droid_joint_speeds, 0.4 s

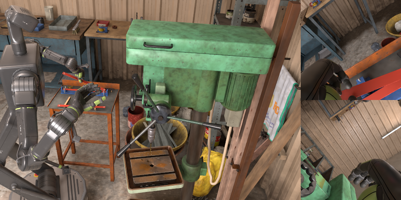R joints -5 42 61 117 -52 76 39, 352 -405 1238, 94 19 27, -16 98 -12, 60, tips 15 9 124, 21 84 125, 4 84 125, -12 85 122, -27 87 109. L joints -27 73 -2 121 22 -79 112, 329 478 825, 9 -4 -100, -35 -94 0, 6, tips 17 -32 107, 18 -60 108, 6 -46 62, -10 -43 56, -22 -42 51. Torso joints 446. Base. Camera 230 -1418 1864, 27 80 -54, 95 -29 4

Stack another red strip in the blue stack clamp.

[0.00, 0.01, 0.00, 0.00, 0.00, 0.00, 0.01, 0.38, 0.000, 0.000, 0.000, 0.000, 0.000, 0.000, 0.000, 0.000, 0.000, 0.000, 0.000, 0.000, 0.000, 0.000, 0.000, 0.12, -0.15, -0.24, -0.16, -0.19, 0.12, 0.00, 1.00, 0.000, 0.000, 0.000, 0.000, 0.000, 0.000, 0.000, 0.000, 0.000, 0.000, 0.000, 0.000, 0.000, 0.000, 0.000, -0.002, 0.000, 0.000, 0.000]
